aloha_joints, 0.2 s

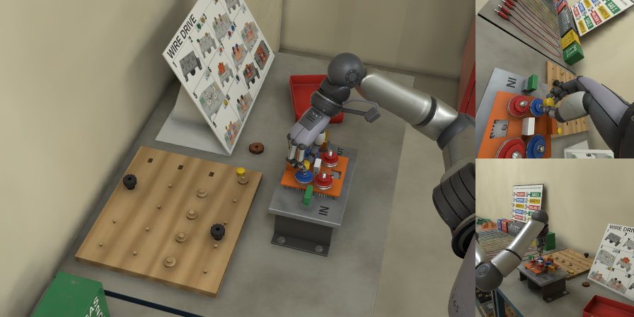R joints 130 123 81 121 -77 -90 -28, 297 -391 156, 0 0 -100, 86 52 0, 11, tips 13 28 104, 20 52 105, 5 51 105, -8 36 47. Torso joints 694. Base. Camera 553 514 1075, -9 -71 -70, -99 12 1
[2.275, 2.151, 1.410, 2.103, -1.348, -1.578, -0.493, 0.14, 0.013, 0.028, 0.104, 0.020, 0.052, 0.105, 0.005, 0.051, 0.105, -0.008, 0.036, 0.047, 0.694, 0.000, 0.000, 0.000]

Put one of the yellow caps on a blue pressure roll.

[2.264, 2.158, 1.404, 2.117, -1.370, -1.574, -0.498, 0.00, 0.015, 0.041, 0.100, 0.018, 0.044, 0.103, 0.005, 0.047, 0.103, -0.008, 0.036, 0.047, 0.694, 0.000, 0.000, 0.000]
